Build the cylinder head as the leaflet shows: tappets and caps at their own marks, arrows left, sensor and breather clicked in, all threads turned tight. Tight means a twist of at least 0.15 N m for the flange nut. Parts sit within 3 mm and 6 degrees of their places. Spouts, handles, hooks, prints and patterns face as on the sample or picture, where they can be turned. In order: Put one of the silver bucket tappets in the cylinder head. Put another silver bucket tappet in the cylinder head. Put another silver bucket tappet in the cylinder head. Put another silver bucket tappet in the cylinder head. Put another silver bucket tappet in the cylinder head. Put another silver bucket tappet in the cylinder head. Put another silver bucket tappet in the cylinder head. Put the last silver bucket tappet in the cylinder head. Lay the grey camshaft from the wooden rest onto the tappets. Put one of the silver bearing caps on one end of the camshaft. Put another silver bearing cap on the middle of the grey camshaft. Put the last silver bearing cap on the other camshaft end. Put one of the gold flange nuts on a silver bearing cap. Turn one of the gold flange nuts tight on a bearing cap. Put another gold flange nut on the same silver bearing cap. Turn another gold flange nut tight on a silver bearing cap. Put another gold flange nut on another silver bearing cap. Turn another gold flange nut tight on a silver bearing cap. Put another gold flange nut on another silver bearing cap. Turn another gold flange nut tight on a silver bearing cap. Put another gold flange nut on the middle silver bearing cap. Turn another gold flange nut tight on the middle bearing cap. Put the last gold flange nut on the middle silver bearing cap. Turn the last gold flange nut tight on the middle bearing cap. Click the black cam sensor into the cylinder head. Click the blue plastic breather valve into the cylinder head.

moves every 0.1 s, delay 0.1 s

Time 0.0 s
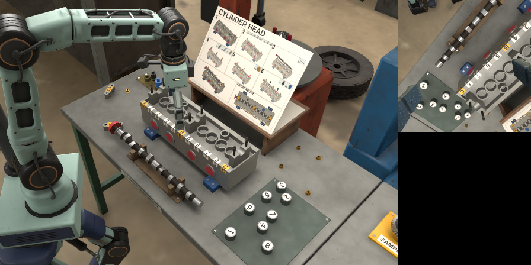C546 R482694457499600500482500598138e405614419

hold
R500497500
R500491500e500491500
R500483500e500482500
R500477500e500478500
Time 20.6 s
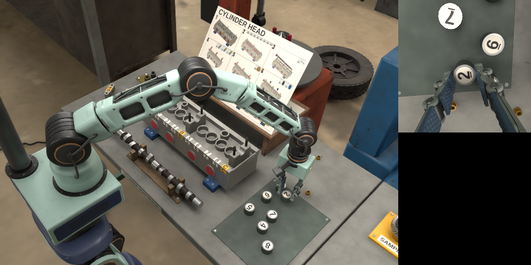C546 R573766441499600501419499559034e498653442

R488459511500494500500
R482456516500492500500
R477456519500490500500
R475457521500489501500
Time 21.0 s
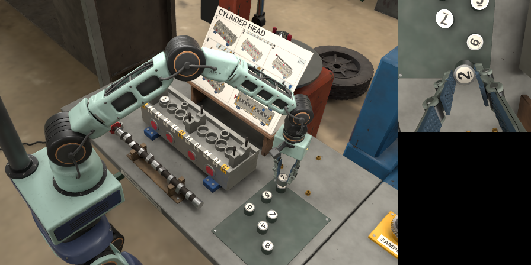C546 R566748447500600501413500550034e491639443

R475457522500489501500e473469509
R475457522499489501500
R474458522499489501500
R473461523500488501500
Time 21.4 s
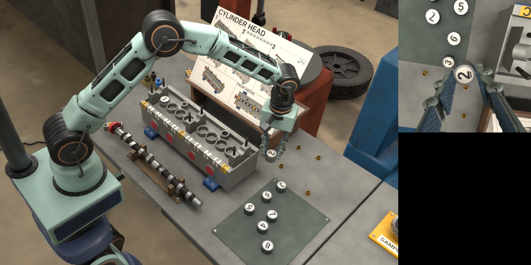C546 R555730456500600500406500535034e478624446

R471467525500487501500
R466478529500486500500
R462488533500484500500
R461495534500482501500
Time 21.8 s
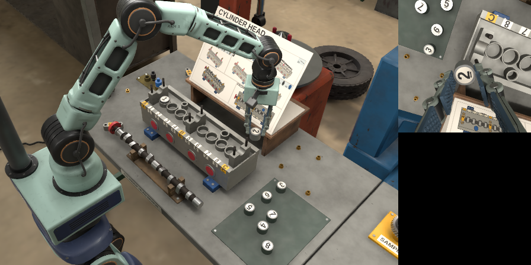C546 R544718466500600501402500518034e466613447

R460498536500482501500
R459500536500482501500
R459500535500482501500
R459500535500482501500
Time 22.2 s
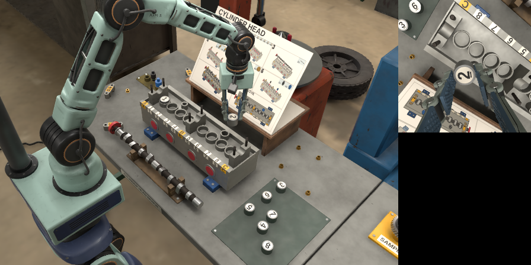C546 R524717482500600500401500488034e455607448

R460500535500482500500
R459500536500482500500
R459499536501482501500
R459500536501482501500
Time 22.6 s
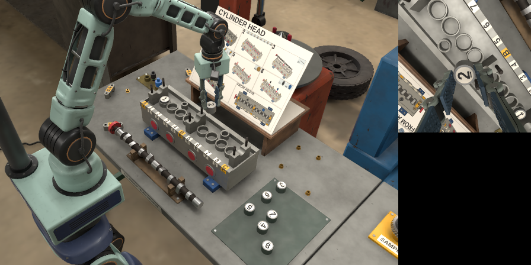C546 R508717495500600500406500465034e448605449

R460503534500483500500
R461510534500483500500e489502514
R462517533500483501500
R464524531500484501500
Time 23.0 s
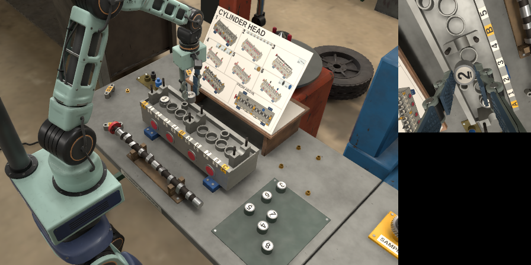C546 R488720512500600500421499439034e443604453

R467528529501486500500
R472529523501488500500
R479527517501491500500
R487520511501495500500
